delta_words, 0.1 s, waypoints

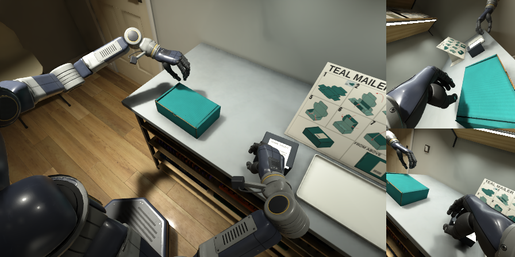R 168 559 294, -16 87 47, 34 -40 85, 25, tips 15 27 124, 21 67 125, 4 67 125, -13 68 121, -27 70 109. L -64 543 673, 41 91 -12, -87 43 26, 16, tips 15 -32 125, 21 -62 126, 4 -62 125, -13 -63 121, -28 -65 109. Base. Camera 1505, -2 80 59, 100 3 0

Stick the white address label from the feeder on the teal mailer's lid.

R right 21 near 21 tipaway 1 ccw 2 tipleft 1 open 1t500500500i500500500m500500500r500500500l500501500 L right 0 tipaway 0 close 1t500500500i500500500m500501500r500500500l500500500 B500500500
